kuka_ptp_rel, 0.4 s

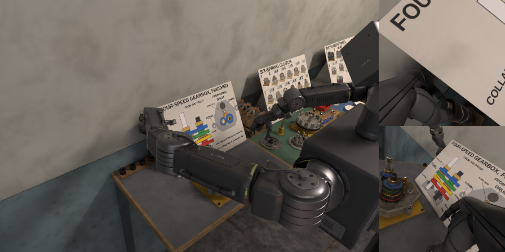R joints 77 74 -92 123 76 -40 26, 448 -203 152, -12 21 -97, 87 49 0, 32, tips 12 9 105, 13 70 105, 5 37 62, -8 34 56, -18 33 50. L joints 84 21 -102 48 85 -37 15, 730 142 129, 4 -1 -100, -95 31 -4, 6, tips 13 -26 104, 13 -51 106, 6 -37 56, -8 -34 51, -18 -33 46. Torso joints 809. Base. Camera -58 611 825, 62 -54 -57, -64 -77 3

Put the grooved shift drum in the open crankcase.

R: PTP_REL {A1 -0.25, A2 -0.15, A3 -0.16, A4 -0.34, A5 -0.09, A6 0.33, A7 -0.18}
R: GRIP(31.8)
L: PTP_REL {A1 3.07, A2 13.63, A3 1.64, A4 24.44, A5 0.49, A6 -1.72, A7 -6.48}
L: GRIP(0.0)
L: SET_middle({middle_x 0.0, middle_y -0.1, middle_z -1.0})
L: SET_ring({ring_x 0.1, ring_y -0.9, ring_z -1.5})
L: SET_little({little_x 0.0, little_y -0.6, little_z -1.0})
SET_torso({t1 2.1})
